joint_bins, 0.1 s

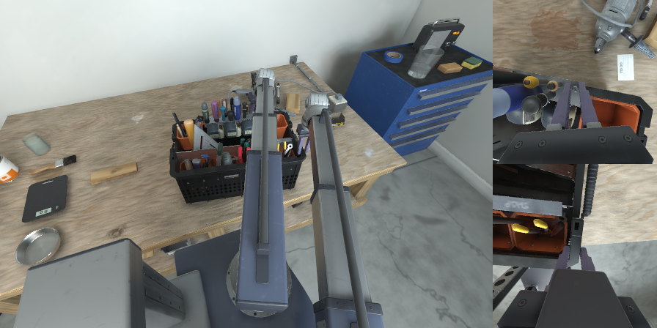R joints -64 206 234 0 -90 -16, 415 588 240, 0 0 -100, 99 -17 0, 21. L joints 67 137 137 -11 -70 -149, 304 884 257, -4 38 -92, 100 10 0, 15. Torso joints 610. Camera -15 76 934, 21 59 -78, 94 -33 0

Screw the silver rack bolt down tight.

128 128 128 128 128 128 57 125 132 132 118 118 165 48 128
